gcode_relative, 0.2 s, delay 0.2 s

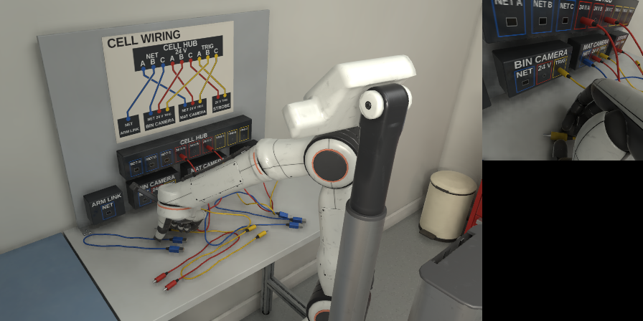R 599 128 -2, 37 21 -91, 50 -87 0, 7, tips 25 46 154, 25 88 156, 9 61 105, -14 58 94, -30 55 85. Base. Camera -317 573 772, 69 -55 -47, -62 -79 1

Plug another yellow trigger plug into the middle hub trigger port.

G91 G1 X0.0 Y0.0 Z0.0 A0.0 B0.0 C0.0 S0.0
M100 (thumb) 0.8 1.5 -0.5
M100 (index) 0.5 -2.9 0.3
